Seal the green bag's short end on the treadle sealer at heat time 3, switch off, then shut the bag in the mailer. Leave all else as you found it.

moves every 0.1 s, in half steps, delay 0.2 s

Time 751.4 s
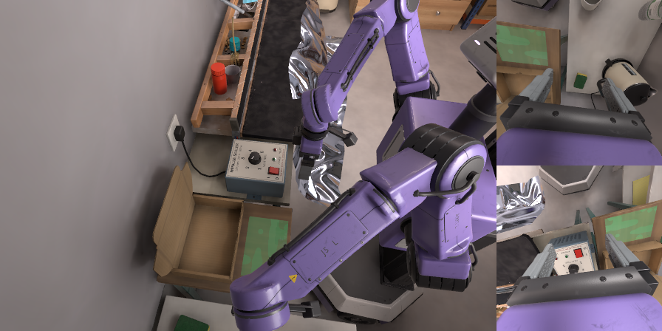C556 R535671364500600500478500402094e584595428 L499671267500600500478500402094e567592310

hold
R500496500 L500496500
R500488500e500488500 L500488500e500488500
R500474500e500474500 L500474500e500474500
R500458500e500458500 L500458500e500458500
R500444500e502448499 L500444500e502448499
R500434500e504442500 L500434500e504442499
R500432500e504440500 L500432500e504440499
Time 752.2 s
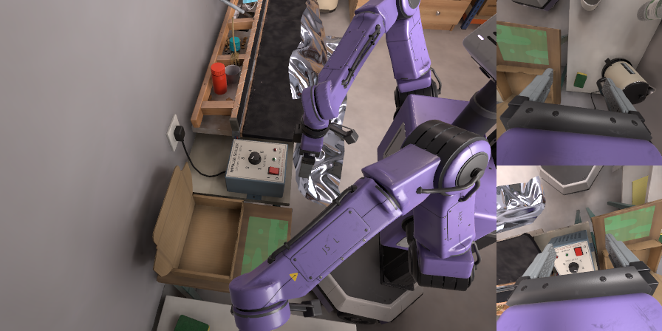C556 R535668364500600500478500402094e585592428 L499667267500600500478500402094e567589310

R500436500e503440501 L502436499e502440499
R500438500e500440500 L500440500e500442500
R500440500e500442500 L500442500e500442500
R500444500e500442500 L500444500e500442500
R500444500e500442500 L500444500e500442500
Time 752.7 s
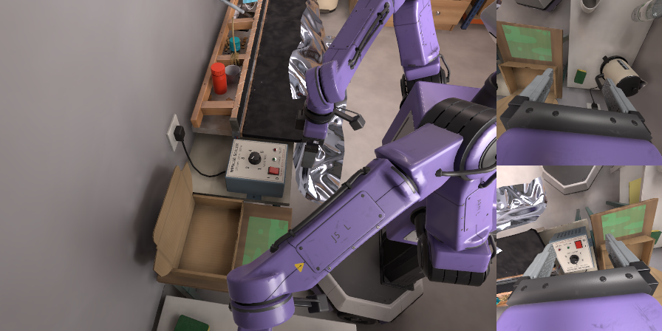C556 R535655364500600500479500402094e585581428 L499655267500600500478500402094e567577310

R500444500e500442500 L500444500e500442500
R502444499e500442500 L500442500e500442500
R502442499e500442500 L500442500e500442500
R500442500e500442500 L500440500e501442502
R500442500e500442500 L500442500e500442500
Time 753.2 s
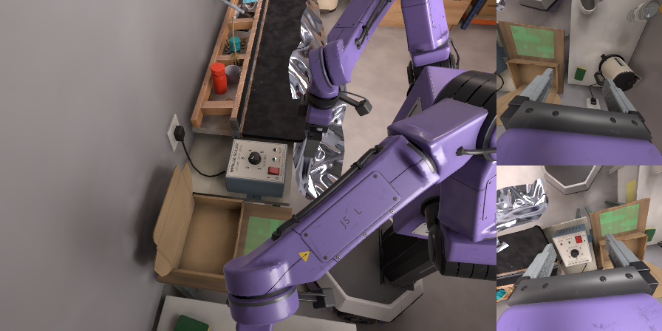C556 R534644364500600500478500402094e585569428 L499644267500600500478500402094e567566310

R500442500e500442500 L500442500e500442500
R500444500e498442501 L500446500e500442500
R500452500e496444501 L500452500e496444501
R500464500e496454501 L502464499e496452501
hold
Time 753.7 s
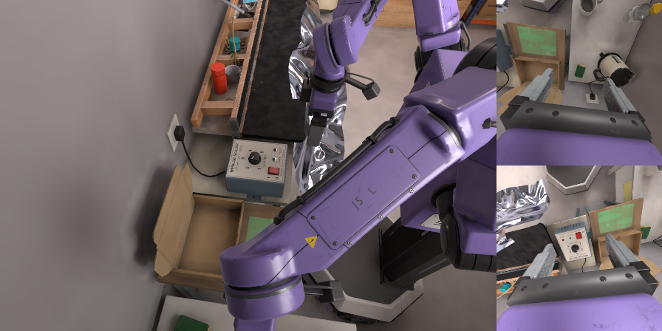C556 R535633364500600500478500402094e585558428 L499632267500600500478500402094e567555310

hold
hold
hold
hold
B501500495
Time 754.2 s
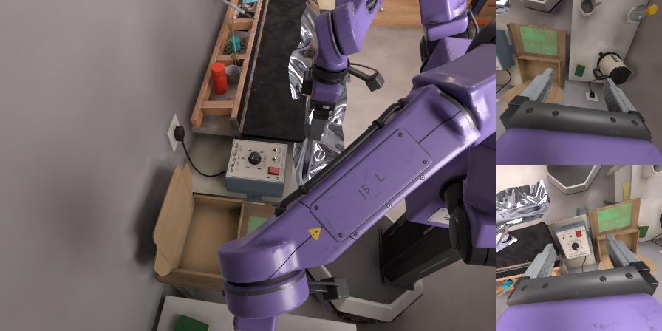C556 R535629364500600500478500402094e584552428 L499628267500600500478500402094e567549310

B504500481
R501498502 L499498503 B507500462
L496498506 B510500447
R498500507 L497498508 B512499442
B511499446
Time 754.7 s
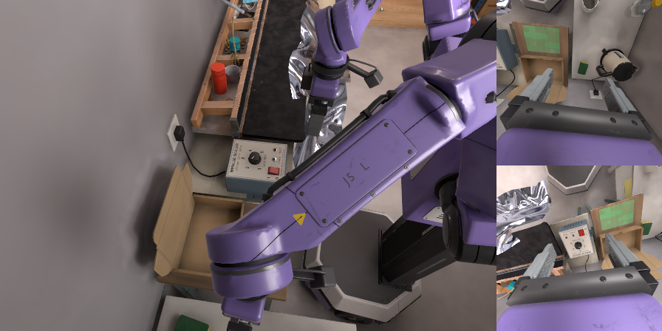C556 R534628368500600500473500404094e587552430 L494628273500600500473500404094e563549314

B508500459
B504500478
hold
R502498495 L502500493
hold
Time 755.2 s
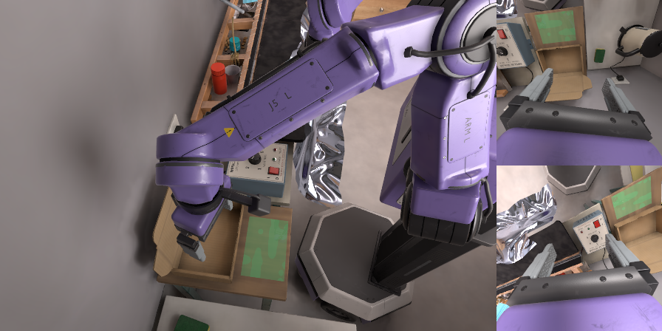C556 R535628386500600500457500410094e598552437 L478628299500600500457500410094e554549326

L500500500
hold
R500500500
hold
hold
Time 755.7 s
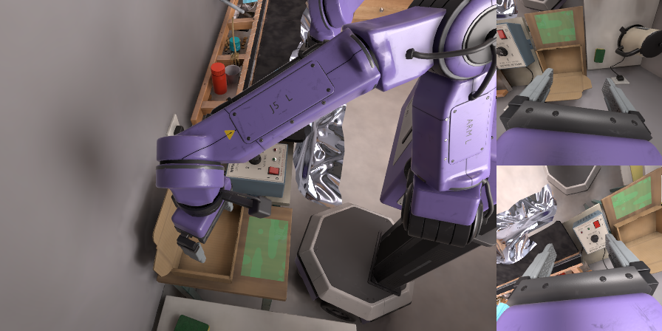C556 R535628385500600500458500409094e598552437 L479628298500600500458500409094e554549325

hold
hold
R478536500500486500464 L517536521500496500460
R455570500500470500500 L535572540500490500460e515504522
R437602498500458500500 L548604557500486500460e520500512
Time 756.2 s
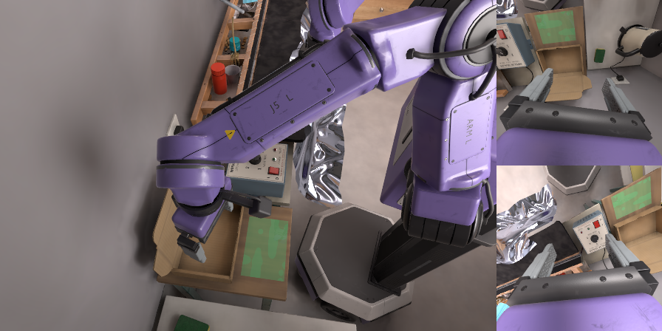C556 R535628385500600500458500409094e597552436 L479628298500600500458500409094e555549326

R427614500500452500500 L552614563500486500469e518496502
R426618498500450500500 L556618566500486500500e510494492
R426618498500450500500 L557616566500486500500e499496487
R426618498499450503500 L558616568500484500500e488500492
R426620498499450503500 L558618568500484500500e476504494
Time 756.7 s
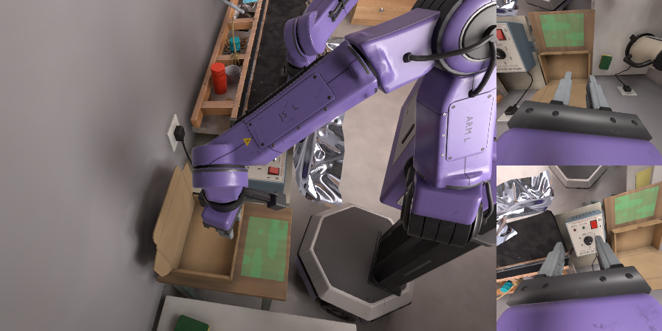C556 R524645385501600500481500402058e583561436 L487645308500600500465500406030e557549327

R425620499499450503500 L558618568500484500500e464510501
R425620499499450503500 L558618568502486499500e457520510
R426620498501450502500 L558616568502486499500e451528523
R431614499501452502500 L558616568502486499500
R449584500501464502500 L558616568500484500500
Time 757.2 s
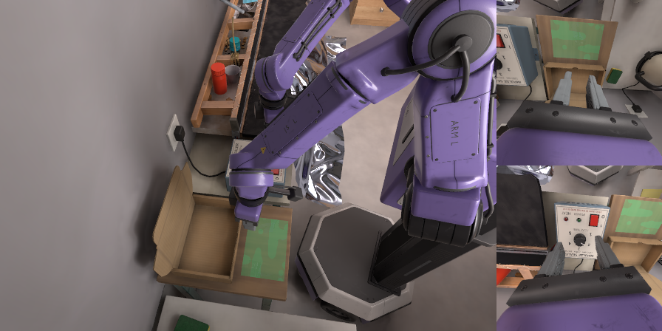C556 R510668385501600500515500401058e567579435 L498669321500600499475499403030e552550327

L554612563500486500500
R487520501 L541582546500490500500
L525546527503494501500
hold
hold
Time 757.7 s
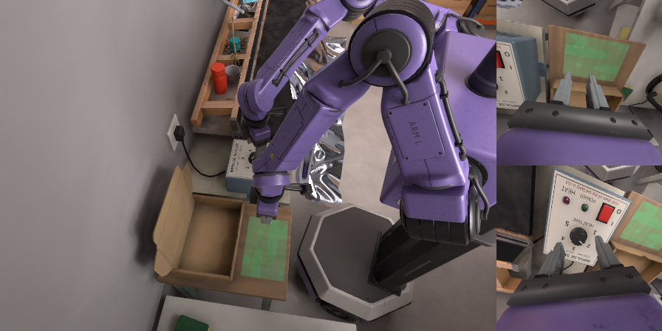C556 R500683385500600500536500407058e560593432 L508691333500600499484499401030e542559334

hold
hold
R498524501
R498548501e490532497
R498566501
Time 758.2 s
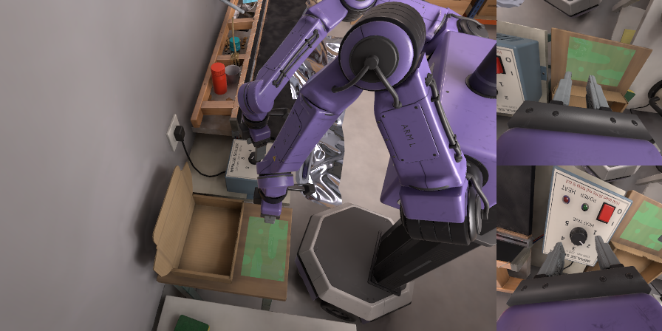C556 R500684385500600500536500407058e560593431 L510693334500600500485500401030e540560334

R498566501
R500548500
R500528500
hold
hold
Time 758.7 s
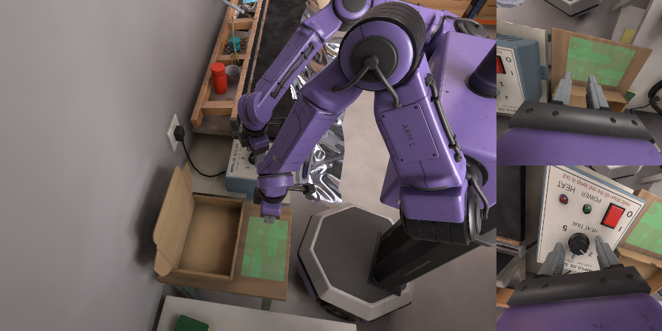C556 R500694385500600500536500407058e558599430 L510693334500600500485500401030e540560334

hold
R500500500500500500460
R500500500500500500460
R502500499500500500461
hold
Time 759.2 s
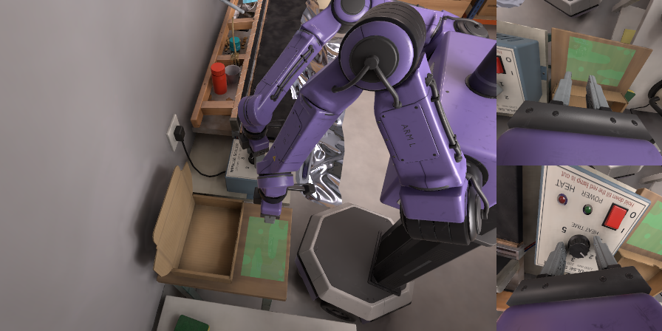C556 R500695385500600500536500407039e558600430 L510693334500600500485500401030e540560334

R502502499500506500500
R502502499500538500500
R502502499500576500500e500482483
R502502499500606500500
R502502499500622500500
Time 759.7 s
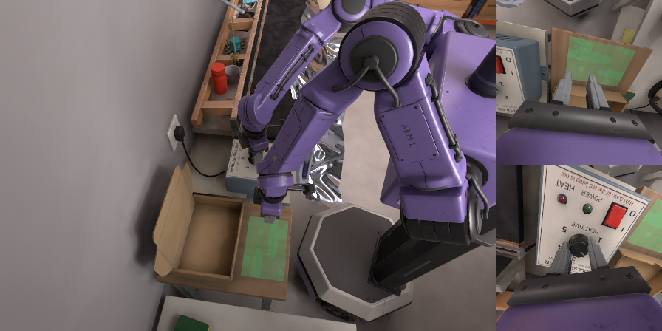C556 R500695385500600500532500405033e558599430 L510693334500600500485500401030e540560334

R502502499500628500500e500472468
R502502499500624500500
R502502499500592500500
R502502499500556500500
hold
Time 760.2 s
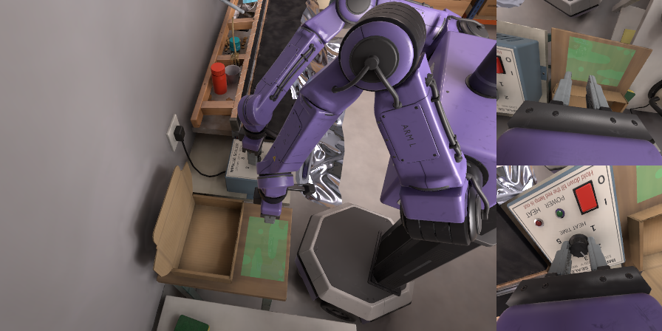C556 R500695385500600500458500409033e558594425 L510693334500600500485500401030e540560334

R502502499500510500515
hold
hold
R500500500
R500494500
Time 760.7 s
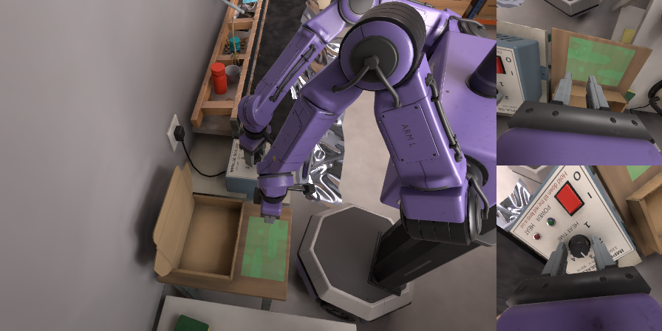C556 R500695385500600500438500422048e558593422 L510693334500600500485500401030e540560334

R503470497500498500500
R510444492500494500500
R525444475500482500500
R541462456500470500460e513468501
R554482445499462498460
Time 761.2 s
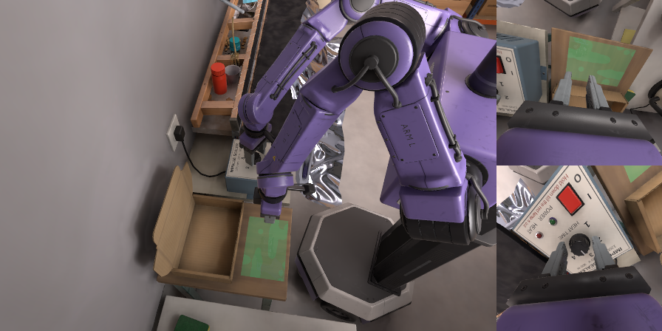C556 R500692384500600500438500421048e559590423 L509693334500600500485500401030e540560334

R555494442499460498466
R543510456500466500500
R527524475500476500500
R511534489500484500500
R503538497500488500500
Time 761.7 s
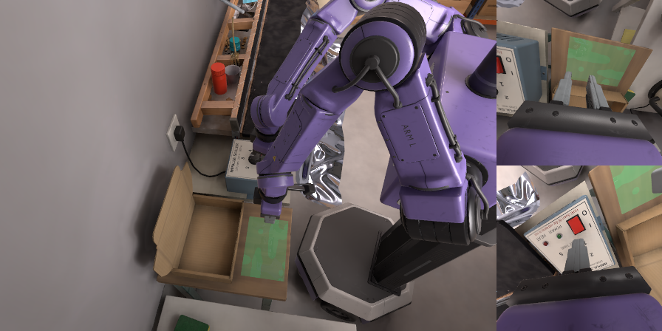C556 R509687375500600500457500410000e561585422 L510693334500600500485500401030e540560334

R500540500500488500500
R500538500500490500500
R500528500500492500500
R502512499
R505476502e505490513
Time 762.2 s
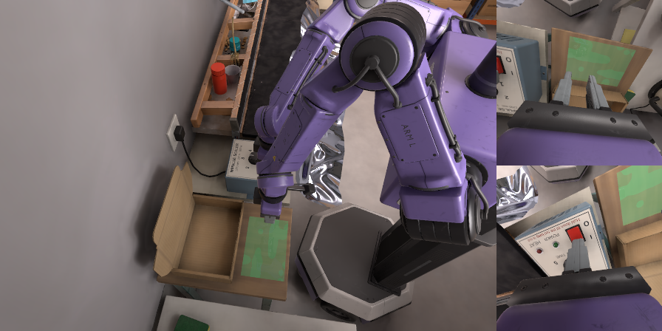C556 R510694374500600500466500406000e559589420 L510693334500600500485500401030e540560334

R504440509
R495416532501500502500
R486414559
R479430585501500504500
R473448603501500504500e530476568
